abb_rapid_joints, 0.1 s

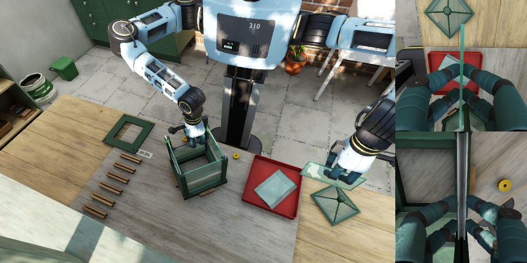R joints 97 30 -112 106 -90 71 31, 428 -80 118, 1 -1 -100, -72 -70 0, 4, tips 19 -9 131, 19 11 131, -19 11 131, -19 -10 131. L joints 125 63 -124 95 -75 87 25, 486 358 261, 0 0 -100, 100 -3 0, 0, tips 19 6 131, 19 -6 131, -19 -6 130, -19 6 130. Torso joints 773. Camera 846 125 810, -54 -25 -80, -35 93 -5
T_ROB_R: MoveAbsJ [97.0,29.6,-112.2,106.1,-90.3,70.6,31.4], vmax, fine, tool0;
T_ROB_R: g_MoveTo 4.5;
T_ROB_R: Set_thumb [18.6,-9.3,130.6];
T_ROB_R: Set_index [18.6,11.4,131.2];
T_ROB_R: Set_middle [-18.6,10.9,130.7];
T_ROB_R: Set_ring [-18.6,-9.9,130.6];
T_ROB_L: MoveAbsJ [124.9,63.0,-123.6,94.6,-75.2,86.9,24.8], vmax, fine, tool0;
T_ROB_L: g_MoveTo 0.0;
T_ROB_L: Set_thumb [18.7,6.4,131.1];
T_ROB_L: Set_index [18.6,-5.9,130.8];
T_ROB_L: Set_middle [-18.6,-6.3,130.2];
T_ROB_L: Set_ring [-18.6,6.0,130.3];
Set_torso [772.9];

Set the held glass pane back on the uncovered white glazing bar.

T_ROB_R: MoveAbsJ [96.9,29.6,-112.2,106.0,-90.4,70.5,31.4], vmax, fine, tool0;
T_ROB_R: g_MoveTo 4.9;
T_ROB_R: Set_thumb [18.6,-11.4,130.6];
T_ROB_R: Set_index [18.6,13.4,131.2];
T_ROB_R: Set_middle [-18.6,12.9,130.7];
T_ROB_R: Set_ring [-18.6,-12.0,130.6];
T_ROB_L: MoveAbsJ [125.1,59.0,-121.9,98.1,-73.0,86.7,36.1], vmax, fine, tool0;
T_ROB_L: Set_thumb [19.1,-15.6,119.1];
T_ROB_L: Set_index [19.6,31.1,100.7];
T_ROB_L: Set_middle [-17.6,26.7,105.2];
T_ROB_L: Set_ring [-17.6,-28.0,103.3];
